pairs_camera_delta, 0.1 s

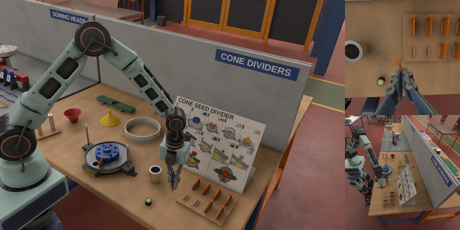R 5 258 1052, -2 87 49, 94 18 -28, 2. Base. Camera 1714, 5 -86 -52

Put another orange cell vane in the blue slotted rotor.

position x=-51 y=-17 z=+6 rotation rx=-0.7 ry=-7.8 rz=-4.1 grip=-2 | base forward=+0 left=+0 turn_left=+0.0
